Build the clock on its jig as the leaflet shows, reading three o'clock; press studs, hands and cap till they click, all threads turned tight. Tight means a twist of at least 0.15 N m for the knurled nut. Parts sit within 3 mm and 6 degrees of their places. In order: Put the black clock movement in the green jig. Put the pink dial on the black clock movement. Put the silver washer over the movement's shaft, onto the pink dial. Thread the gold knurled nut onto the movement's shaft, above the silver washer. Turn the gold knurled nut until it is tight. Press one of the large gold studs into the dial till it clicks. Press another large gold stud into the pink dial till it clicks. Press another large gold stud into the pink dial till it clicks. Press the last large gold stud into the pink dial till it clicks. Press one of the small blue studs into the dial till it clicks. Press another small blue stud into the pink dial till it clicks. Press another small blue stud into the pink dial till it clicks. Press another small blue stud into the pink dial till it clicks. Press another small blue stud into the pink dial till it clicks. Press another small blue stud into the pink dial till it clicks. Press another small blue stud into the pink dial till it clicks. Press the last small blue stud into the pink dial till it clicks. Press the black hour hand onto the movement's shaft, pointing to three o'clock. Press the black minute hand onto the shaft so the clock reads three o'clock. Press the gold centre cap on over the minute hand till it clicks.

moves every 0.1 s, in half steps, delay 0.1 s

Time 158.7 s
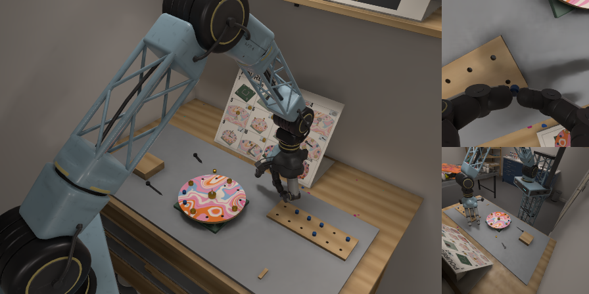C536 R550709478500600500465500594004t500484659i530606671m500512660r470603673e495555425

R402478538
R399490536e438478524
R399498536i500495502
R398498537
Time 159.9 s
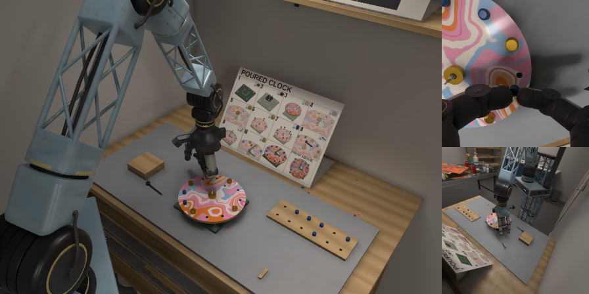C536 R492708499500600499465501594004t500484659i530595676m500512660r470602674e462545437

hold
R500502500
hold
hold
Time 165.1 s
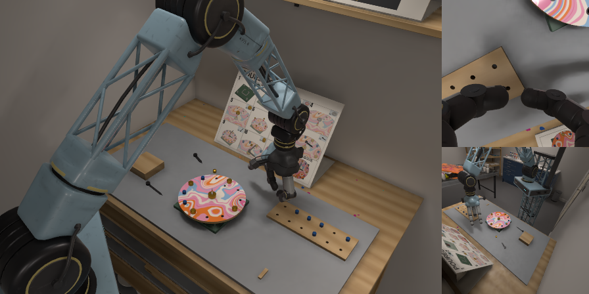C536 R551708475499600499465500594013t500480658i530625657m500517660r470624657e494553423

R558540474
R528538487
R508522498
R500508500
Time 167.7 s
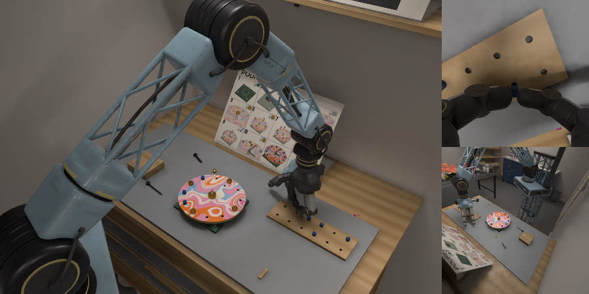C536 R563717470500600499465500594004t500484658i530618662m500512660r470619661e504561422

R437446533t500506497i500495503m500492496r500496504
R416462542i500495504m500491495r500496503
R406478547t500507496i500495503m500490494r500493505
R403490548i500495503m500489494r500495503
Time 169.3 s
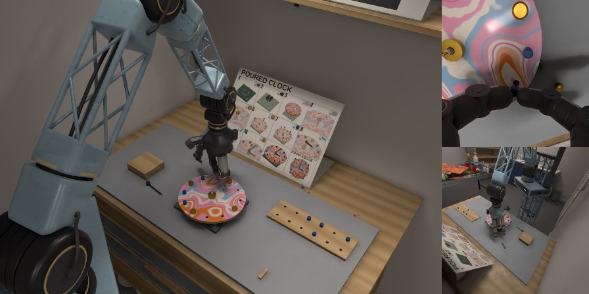C536 R502710500500600499465501594004t500484659i530600674m500512661r470600674e468549439

hold
hold
R501502498
R500506500i500498501r500498501
R500510500
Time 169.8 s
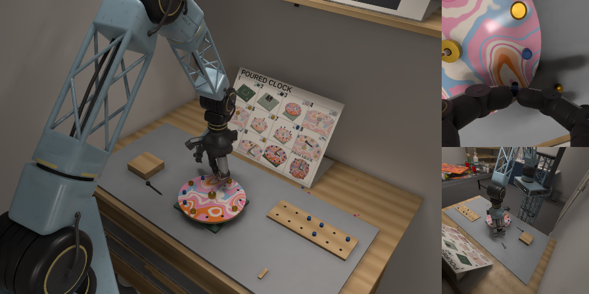C536 R502710501500600499465501594004t500485659i530596676m500512661r470597676e468549439

R500510500
hold
R501502498
hold
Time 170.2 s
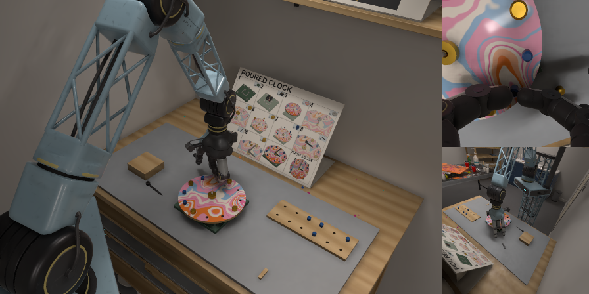C536 R502712501500600499465501594004t500485659i530595676m500512661r470595676e469550440

hold
R500506500
R500512500
R500518500
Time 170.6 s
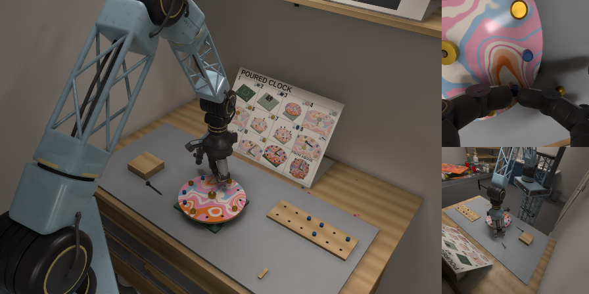C536 R502713501500600499465501594004t500485659i530595676m500512661r470595676e469551440

R500518500
R500518500
hold
R498506499
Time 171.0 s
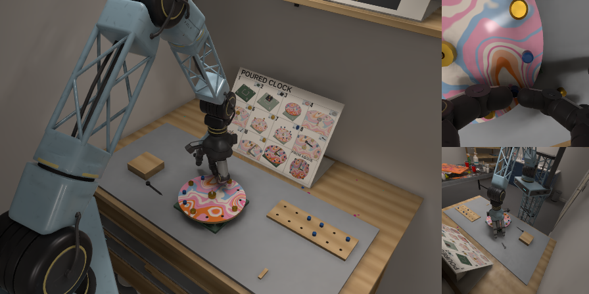C536 R502714501500600499465501594004t500485658i530595676m500512660r470595676e469551441

R498496499
R498496499
R500496500
hold
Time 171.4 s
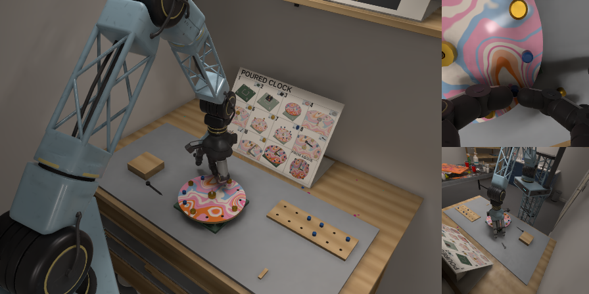C536 R502713501500600499465501594004t500485659i530595676m500512661r470595676e469551440

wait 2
Rt500509494m500485491
Rt500503498m500495497
Rt500499500m500501500
hold
Rt500499500
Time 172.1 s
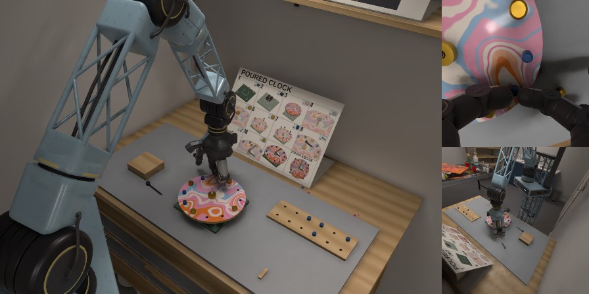C536 R502713501500600499465501594004t500484659i530595676m500512661r470595676e469551440

Rt500498500m500502500
Rt500497500i500507497m500504500r500507497
Rt500496500i500517491m500504500r500517491
Rt500498499i500520488r500521487
Ri500519487r500517488
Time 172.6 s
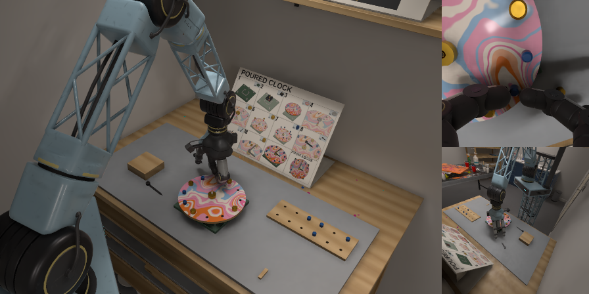C536 R502713501500600499465501594011t500482659i530602673m500516661r470603673e469551440

R499498497i500514490m500501499r500513490
R501486498i500509493r500509493
R504474498i500505496
R519472489500502500500r500502498
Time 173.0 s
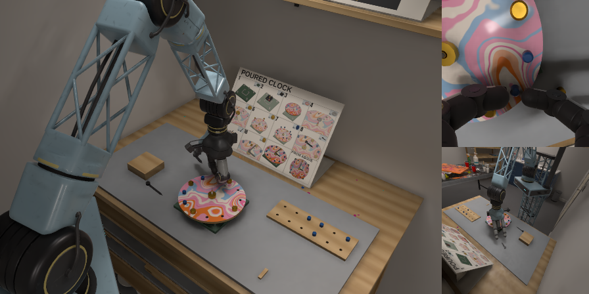C536 R502712501500600499465501594013t500481658i530622659m500517660r470622659e469550440

R539478478
R565488464500504500500r500502498e526494479
R582494456500504500500r500503497e536500478
R591500450500504500500
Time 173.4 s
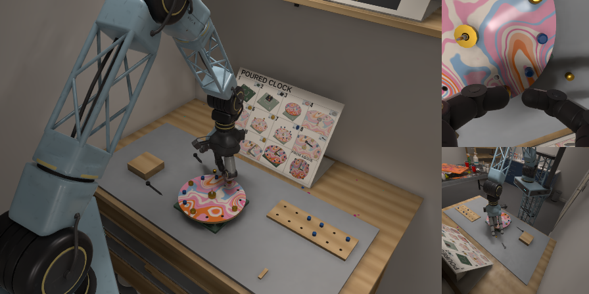C536 R509708497500600499466501594013t500481657i530624657m500517660r470622659e471548436

R592500449500504500500
R592500449500506500500r500504496
R591500450500506500500
R594500450500506500500
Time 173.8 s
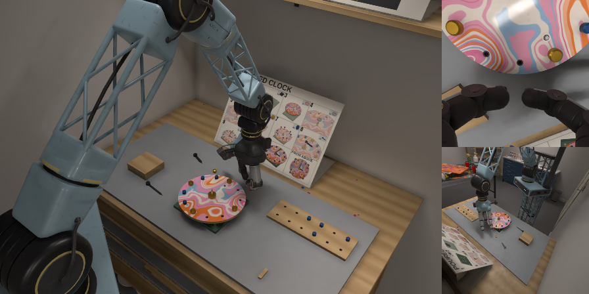C536 R528707486500600499470501595013t500481658i530624657m500517660r470622659e481549430

R592500449
R592500449499504497500
R592500449499506497500
R594502450500506500500e543520479
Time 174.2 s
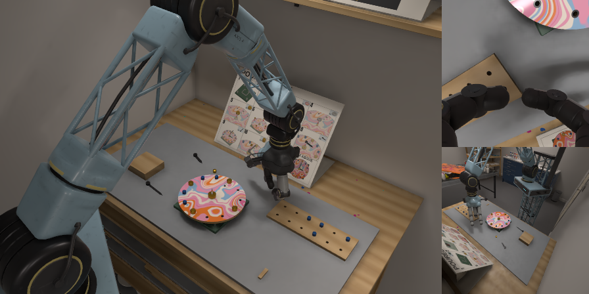C536 R547708476500600499473501596013t500481658i530624657m500517660r470622659e492551424

R591508450500504500500
R582522456500504500500
R568534464
R544540474
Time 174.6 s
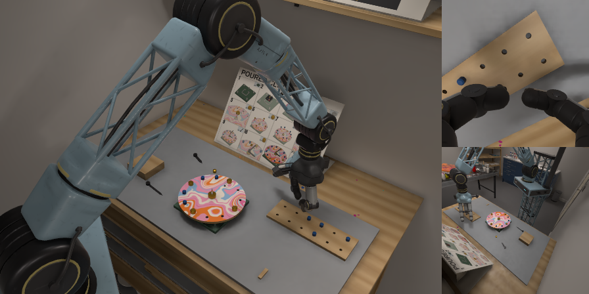C536 R566709466499600499476501597013t500481658i530624657m500517660r470622659e501557420

R521534487501502498500
R506518499
R500508500
hold
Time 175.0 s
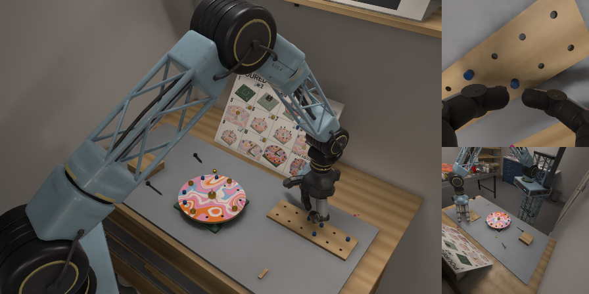C536 R572716463499600500478500597013t500481658i530624657m500517660r470622659e507562419

hold
R500510500
R498520499
R498524499
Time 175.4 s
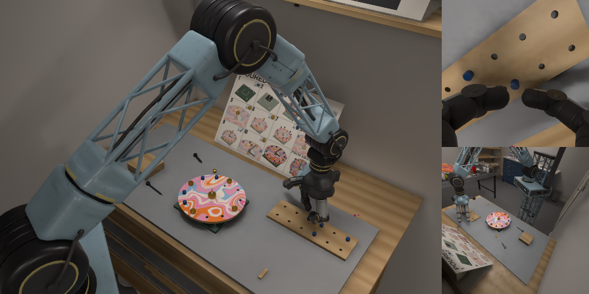C536 R572717463500600500478500597013t500481658i530624657m500517660r470622659e507562419

R500516500
R500508500
R500504500
hold
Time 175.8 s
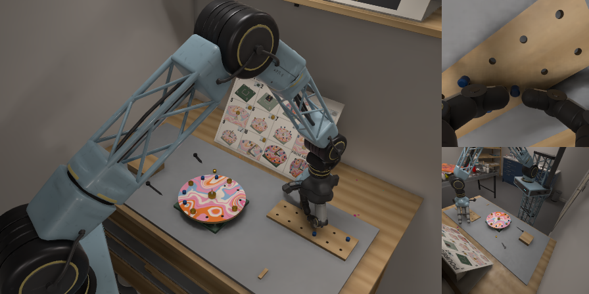C536 R572721463500600500478500597013t500481658i530624657m500517660r470622659e509564420

hold
Rt500501500m500499500r500503497
Rt500505500m500495500
hold
Rm500495500r500503497
Rt500504500m500495500
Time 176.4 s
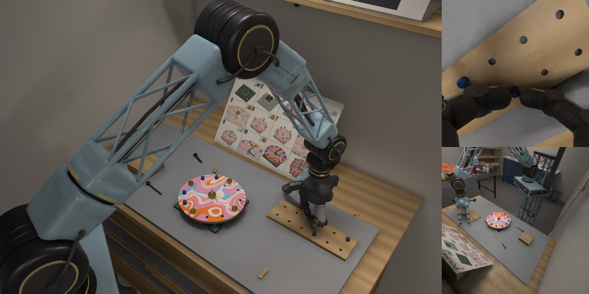C536 R572721463500600500478500597006t500484658i530624657m500514660r470621660e509565420

Rt500500499m500497498
Rt500505496i500497502m500490494r500501499
Rt500509494i500493506m500484490r500497502
R500498500t500511493i500493506m500483489r500494505
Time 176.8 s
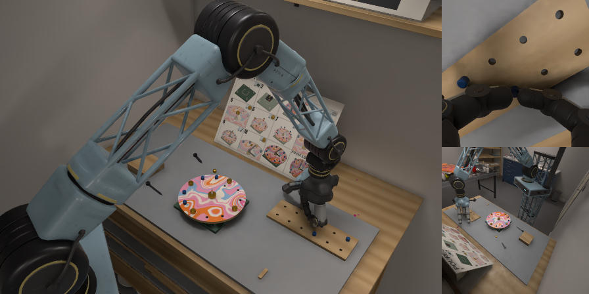C536 R572721463500600500478500597005t500485658i530623658m500512660r470620661e509564420

R500486500t500512493i500492506m500481489r500493505
R497470501i500492506r500495503
R487452506500504500500i500492506r500496503
R472444513500508500500i500492505r500493504
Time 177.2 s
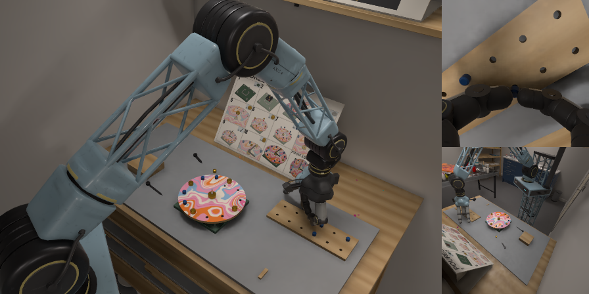C536 R571718463500600500478500597004t500485658i530614666m500512660r470611668e508563419

R446448526500516500500
R422460534499524502500r500497502
R407476541497528501500i500495503r500495502
R404490542497530501500i500493503
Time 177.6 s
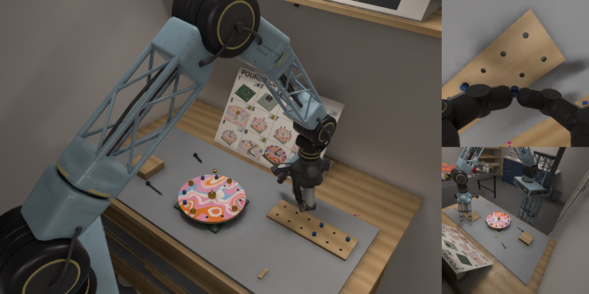C536 R561708468500600500488500599004t500484658i530605671m500512660r470605672e498554421

R402498545500530500500
R403500544500530500500i500496502r500495502e434482538
R403498544499530502500i500496502r500495502e433484539
R403500544499528502500e435488536
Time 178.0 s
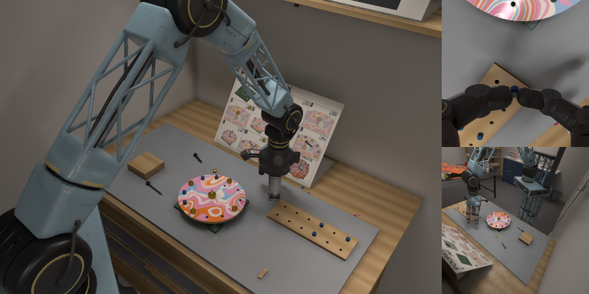C536 R541707476500600499510501599004t500484658i530598674m500512660r470599674e484549428

R410504541500526500500e441490530
R421506536500524500500e448496528
R447514525501516503500e467502524
R472522513501508503500e488510518
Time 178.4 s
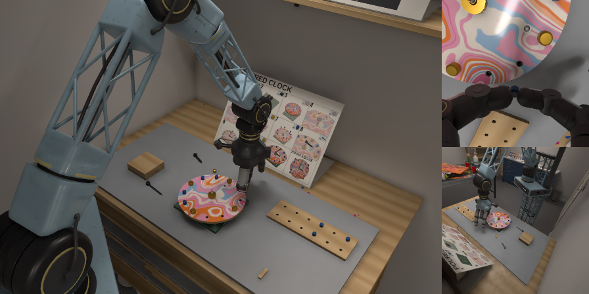C536 R523707485500600499530501596004t500484658i530595676m500512660r470595676e471547435

R491516503e502508508
Re502502501
R498500499500500500500
hold
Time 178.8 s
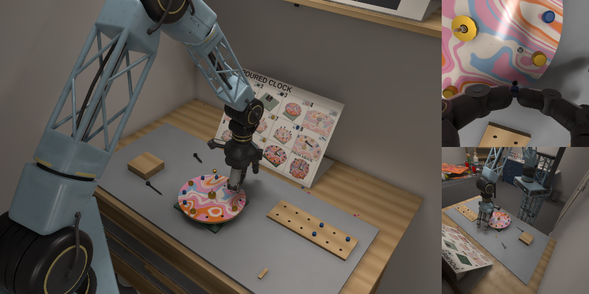C536 R519710487499600499533501594004t500484658i530595676m500512660r470595676e470549437

hold
hold
R500502500
R499506502
R499510502
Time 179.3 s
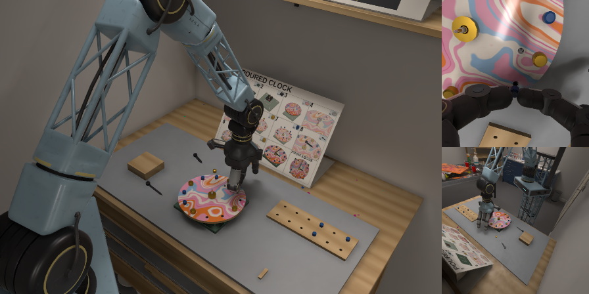C536 R519711487499600499533501594004t500484658i530595676m500512660r470595676e470549438

R499510502
R500506500
hold
R499500497501500498500
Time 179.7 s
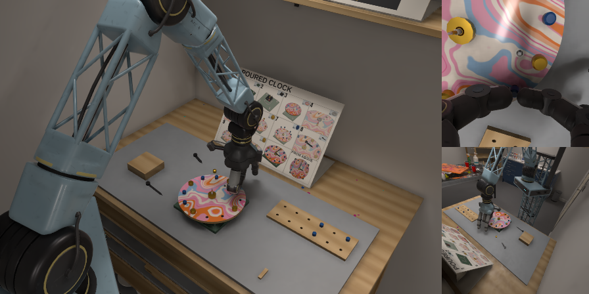C536 R519712487499600499533501594004t500484658i530595676m500512660r470595676e470550439

hold
hold
R500506500
R501514503
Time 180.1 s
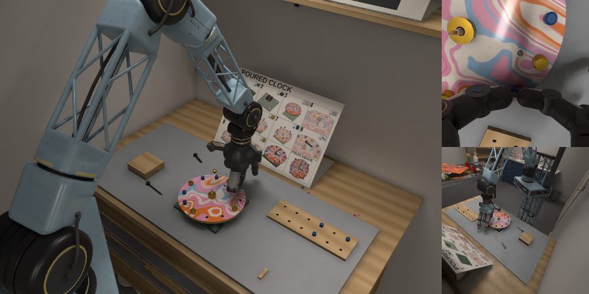C536 R519712487500600499533501594004t500485658i530595676m500512660r470595676e470550439

R501518503
R502518501
R500518500
R500514500
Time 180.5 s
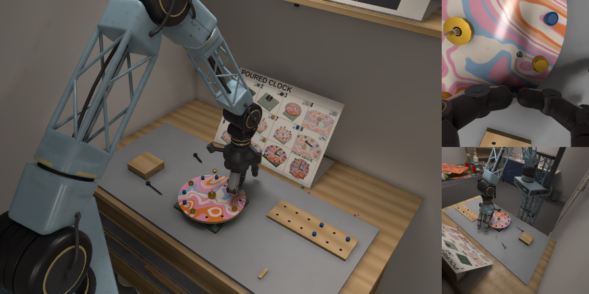C536 R519714487500600499533501594004t500484657i530595676m500512660r470595676e471551439

R500504500
R500496500
R500494500
hold
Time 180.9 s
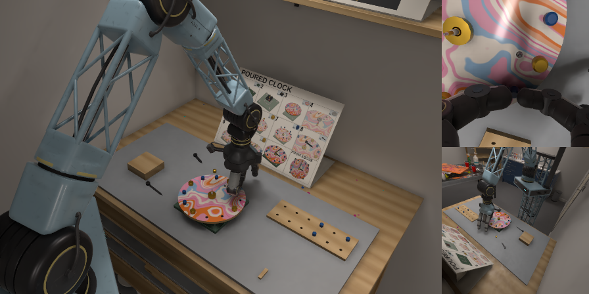C536 R519714487500600499533501594004t500484658i530595676m500512660r470595676e471551439

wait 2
Rt500509494m500486491
Rt500503498m500495497
Rt500499500m500501500
hold
Rt500499500
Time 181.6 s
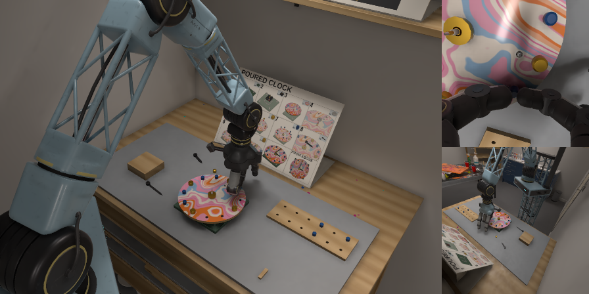C536 R519713487500600499533501594004t500484658i530595676m500512660r470595676e471550439

Rt500498500m500502500
Rt500496500i500512494m500505500r500512494
Rt500497500i500517491r500517491
Ri500517490m500503500r500517490
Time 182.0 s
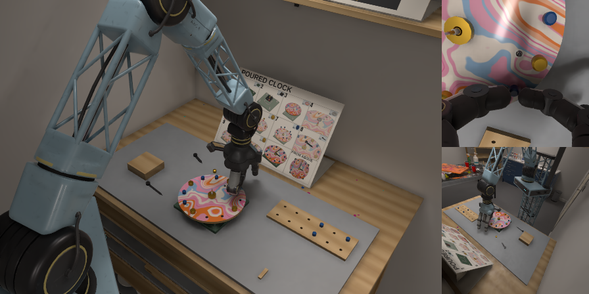C536 R519713487500600499533501594008t500482658i530598675m500514660r470598675e471550439

Ri500514490r500516489
R500498500i500512491r500513490
R501486498500502500500i500510492r500510492
R505472496500504500500
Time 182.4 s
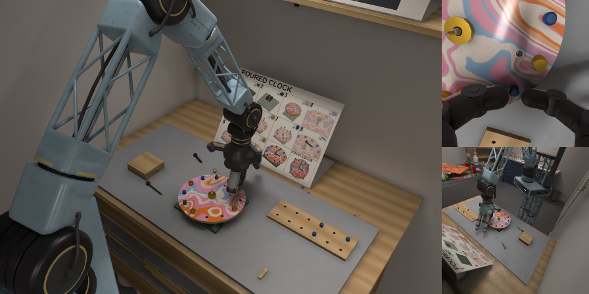C536 R519713487500600499533501594013t500481658i530618663m500517660r470619662e471550439

R522470481500512500500
R546480464500520500500i500501499
R573490448499532502500
R588496436500540500500
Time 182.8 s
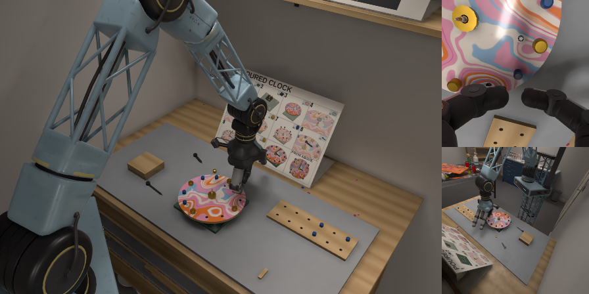C536 R523708483500600499541501591013t500480658i530624658m500517660r470624657e471548436

R595500431500542500500i500502498
R594500428500542500500
R595500431500544500500
R595500431500544500500
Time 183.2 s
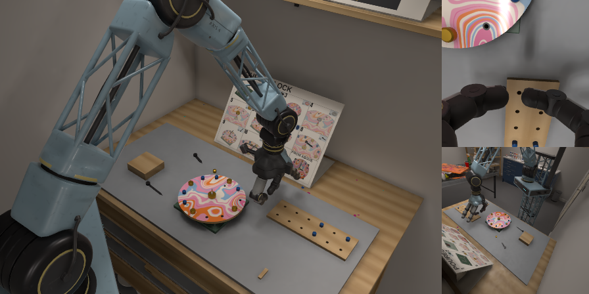C536 R542708470499600499565501576013t500480658i530623659m500517660r470624657e480549432

R592502432500542500500
R593504433499542497500e542524492
R587518435499540497500e544532498
R577530443500534500500e548538501
